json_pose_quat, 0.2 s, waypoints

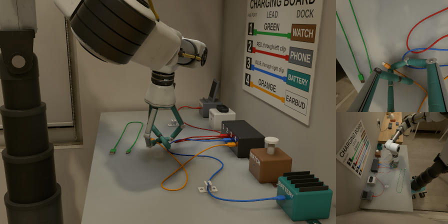R 327 -191 2, -4 17 -99, 28 -95 -17, 31, tips 0 53 155, 8 -1 166, -4 -2 168. Base. Camera -8 -1017 362, 40 88 -27, 91 -41 0
{"arm": {"position": [0.327, -0.191, 0.002], "rotation": [0.085, -0.986, -0.140, 0.010], "gripper": 0.031, "thumb": [0.000, 0.053, 0.155], "index": [0.008, -0.001, 0.166], "middle": [-0.004, -0.002, 0.168]}, "base": [0.000, 0.000, 0.000]}

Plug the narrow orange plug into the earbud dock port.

{"arm": {"position": [0.341, -0.171, 0.031], "rotation": [0.076, -0.997, -0.015, 0.001], "gripper": 0.033, "index": [-0.006, -0.002, 0.158], "middle": [0.009, -0.003, 0.162]}}
